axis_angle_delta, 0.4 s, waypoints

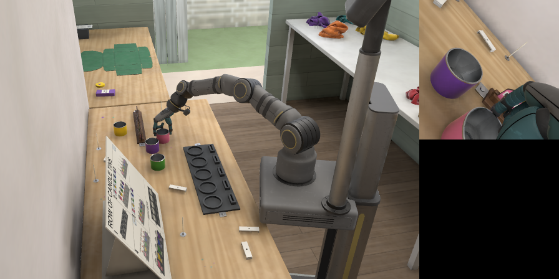R 591 -297 39, 0 0 -100, 95 31 0, 33, tips 13 8 106, 13 70 107, 5 36 60. Base. Camera 240 1217 971, 8 -84 -53, -99 -10 1

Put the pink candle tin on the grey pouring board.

position: 0.0 0.0 0.0; rotation: -0.03 0.90 -0.43 0.5; gripper: 3.2; thumb: 0.0 0.3 0.0; index: 0.0 -0.4 0.0; middle: 0.0 0.0 -0.2
